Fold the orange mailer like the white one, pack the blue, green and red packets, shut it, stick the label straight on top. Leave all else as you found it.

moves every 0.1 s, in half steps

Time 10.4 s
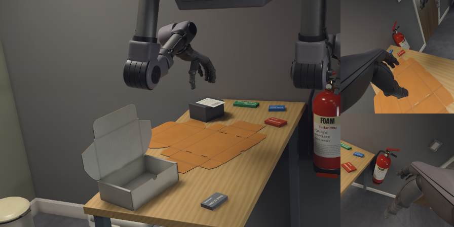C520 R637644678489598518555491583096t515488623i526605624m505606625r484606622l460602603e586599581 L515633694503600497421500438074t515498625i525409625m505408625r485408622l463409608e469595606

B505493516
B507491522
B508489527
B510487532
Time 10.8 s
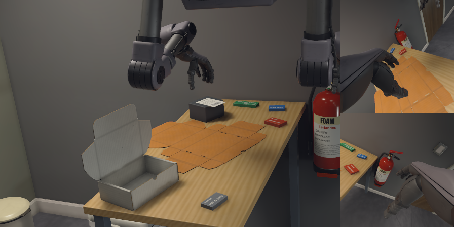C520 R637644685488598517550491586096t515488623i526605624m505606625r484606622l460602603e591599585 L514633694503600497425500433074t515498625i525409625m505408625r485408622l463409608e473595603

B512485538
B513484542
B514482547
B516480553
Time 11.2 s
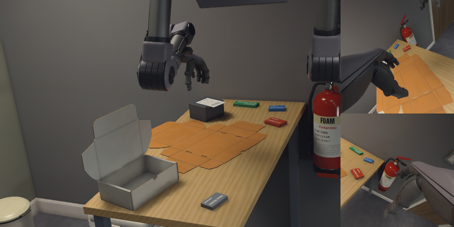C520 R633644700486598515539491592096t515488623i526605624m505606625r484606622l460602603e600599595 L510633693503600498435500424074t515498625i525409625m505408625r485408622l463409608e481595598

B517478556
B518477559
B520476563
B521474568
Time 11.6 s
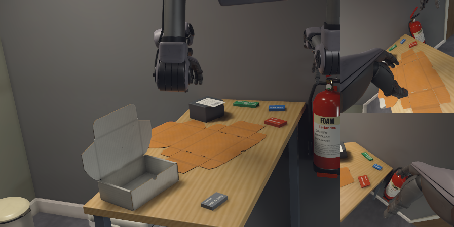C520 R625644719483598512522491597096t515488623i526605624m505606625r484606622l460602603e611599610 L505633690504600498449500414074t515498625i525409625m505408625r485408622l463409608e494595592

B522473571
B523472574
B525470577
B525470578
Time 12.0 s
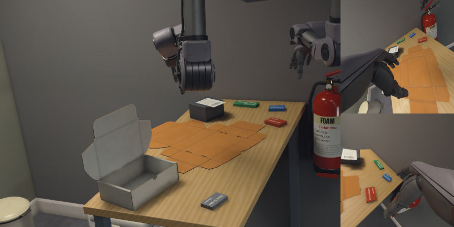C520 R610644741481598509500491600096t515488623i526605624m505606625r484606622l460602603e621599632 L500633686504600499470501405074t515498625i525409625m505408625r485408622l463409608e510595588

B526469582
B526469582
B526468582
B528467585
